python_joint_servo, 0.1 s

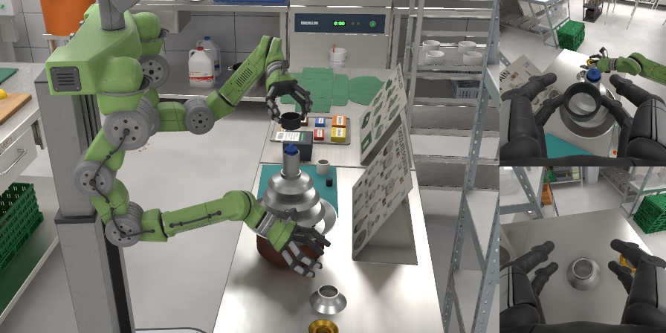R joints -2 -36 42 98 139 57 -76, 545 -265 142, 82 -30 -49, -34 -94 0, 79, tips 18 -48 146, 18 48 146, -18 48 147, -18 -48 146. L joints 13 -12 84 64 123 -142 97, 498 67 410, 20 -84 -50, -97 -23 0, 75, tips 19 46 147, 18 -45 147, -18 -34 147, -18 34 147. Torso joints 738. Base. Camera 365 -1576 1149, 0 87 -48, 100 -2 -3
right.servo_j([-0.029, -0.634, 0.738, 1.718, 2.432, 0.986, -1.330])
right.gripper.move(0.079)
right.move_thumb(0.018, -0.048, 0.146)
right.move_index(0.018, 0.048, 0.146)
right.move_middle(-0.018, 0.048, 0.147)
right.move_ring(-0.018, -0.048, 0.146)
left.servo_j([0.219, -0.215, 1.474, 1.109, 2.150, -2.483, 1.699])
left.gripper.move(0.075)
left.move_thumb(0.019, 0.046, 0.147)
left.move_index(0.018, -0.045, 0.147)
left.move_middle(-0.018, -0.034, 0.147)
left.move_ring(-0.018, 0.034, 0.147)
torso.move(0.738)
base.move(0.000, 0.000, 0.000)

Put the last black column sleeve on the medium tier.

right.servo_j([-0.047, -0.502, 0.685, 1.524, 2.294, 0.922, -1.121])
right.gripper.move(0.080)
left.servo_j([0.104, -0.109, 1.480, 1.061, 2.178, -2.498, 1.782])
left.move_thumb(0.019, 0.045, 0.147)
left.move_index(0.018, -0.046, 0.147)
left.move_middle(-0.018, -0.016, 0.143)
left.move_ring(-0.018, 0.016, 0.143)
